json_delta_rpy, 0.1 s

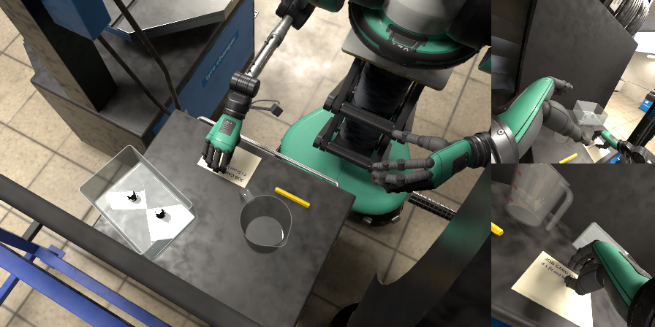R 478 -281 767, 40 3 -92, 91 7 40, 18, tips 15 31 124, 21 64 125, 4 65 125, -13 65 122, -28 67 109. L 418 67 1096, 8 -92 -39, -93 7 -36, 96, tips 15 12 123, 21 -106 124, 4 -106 125, -13 -107 122, -28 -104 102. Camera 830 8 1826, -33 -21 -92, -48 88 -3

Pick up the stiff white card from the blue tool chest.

{"right": {"position": {"x": -8.4, "y": 7.4, "z": -0.1}, "grip": 0.23, "thumb": {"thumb_x": -0.6, "thumb_y": -1.1, "thumb_z": 0.6}}}
